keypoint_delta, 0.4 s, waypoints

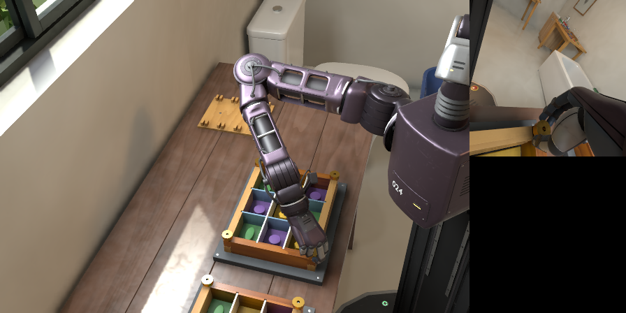R 109 996 763, 1 100 0, 52 -1 -85, 20, tips 14 20 105, 20 52 105, 5 53 105, -8 35 48, -18 35 43. Base. Camera 1076, -5 67 74, 100 7 0

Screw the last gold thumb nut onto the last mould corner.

R517499491490500513510500487t499494499i500511500m500511500r500499503l500499503 B500500500
